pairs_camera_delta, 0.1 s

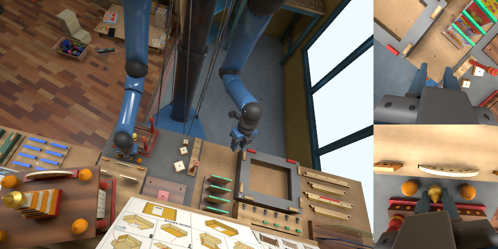R -302 165 1003, -12 45 89, -99 -2 -13, 27. L 231 100 854, -5 65 76, -95 21 -24, 35. Base. Camera 1822, 13 -45 -89

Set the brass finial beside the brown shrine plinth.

R: position x=+3 y=-16 z=-21 rotation rx=-0.6 ry=-0.1 rz=-0.6 grip=-26 | L: position x=+0 y=+0 z=+0 | base forward=+0 left=+0 turn_left=+0.0
